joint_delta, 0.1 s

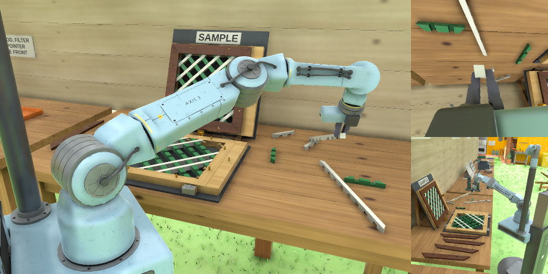R joints -11 70 -55 40 41 98 69, 797 9 162, 19 29 -94, -84 54 0, 11. Torso joints 517. Base. Camera -24 -606 524, 45 81 -37, 87 -49 0

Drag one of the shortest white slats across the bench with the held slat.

R497483505549498489468489 B500500500
